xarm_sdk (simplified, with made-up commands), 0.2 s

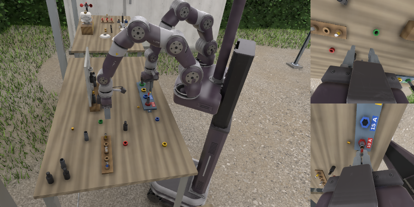R 313 63 126, 0 0 -100, -60 -80 0, 8. L 423 351 102, 0 -1 -100, 57 -82 1, 42. Base. Camera -90 1066 815, 27 -76 -59, -92 -38 8
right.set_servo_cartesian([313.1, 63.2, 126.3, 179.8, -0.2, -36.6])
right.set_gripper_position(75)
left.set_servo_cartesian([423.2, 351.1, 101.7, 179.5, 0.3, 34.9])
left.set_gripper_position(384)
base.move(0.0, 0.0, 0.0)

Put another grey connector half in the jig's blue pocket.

right.set_servo_cartesian([311.9, 64.6, 123.6, 179.7, -0.2, -35.1])
right.set_gripper_position(0)
left.set_servo_cartesian([445.1, 404.9, 99.4, 180.0, -0.2, 34.9])
